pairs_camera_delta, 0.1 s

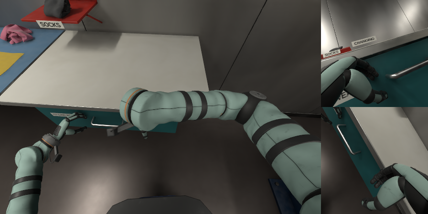R -53 80 460, 7 76 64, -18 -62 76, 34, tips 13 16 105, 18 62 105, 3 63 105. L -346 71 612, 60 -9 79, -5 99 16, 35, tips 13 -16 105, 18 -63 105, 3 -64 105. Base. Head -3 42. Camera 1287, 1 -59 -81

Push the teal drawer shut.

R: position x=+0 y=+0 z=+0 grip=+1 thumb thumb_x=+0 thumb_y=+0 thumb_z=+0 | L: position x=+1 y=-2 z=+2 rotation rx=-0.1 ry=+0.0 rz=+0.1 grip=+1 thumb thumb_x=+0 thumb_y=+0 thumb_z=+0 index index_x=+0 index_y=-1 index_z=+0 middle middle_x=+0 middle_y=-1 middle_z=+0 | base forward=+0 left=+0 turn_left=+0.0 | head pan=-0.1 tilt=+0.1
